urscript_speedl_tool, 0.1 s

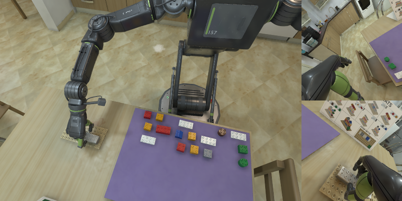R -274 703 259, 6 100 -2, -19 -1 -98, 23, tips 16 20 107, 16 74 107, 6 43 70, -10 41 60, -22 40 54. L 547 433 241, 0 100 0, 11 0 99, 96, tips 15 12 123, 21 -106 124, 4 -106 125, -13 -107 122, -28 -104 102. Base. Camera 738, -1 85 53, 100 1 0

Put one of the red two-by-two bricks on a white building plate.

speedl(in_tool([0.001, -0.006, -0.086, 0.00, 0.00, 0.00]), a=5) # right
rq_move(195) # right
set_thumb([0.000, 0.000, 0.000]) # right
set_index([0.000, 0.000, 0.000]) # right
set_middle([0.000, 0.000, 0.000]) # right
set_ring([0.000, 0.000, 0.000]) # right
set_little([0.000, 0.000, 0.000]) # right
speedl(in_tool([0.000, 0.000, 0.000, 0.00, 0.00, 0.00]), a=5) # left
rq_move(0) # left
set_thumb([0.000, 0.000, 0.000]) # left
set_index([0.000, 0.000, 0.000]) # left
set_middle([0.000, 0.000, 0.000]) # left
set_ring([0.000, 0.000, 0.000]) # left
set_little([0.000, 0.000, 0.000]) # left
set_base([0.000, 0.000, 0.00])
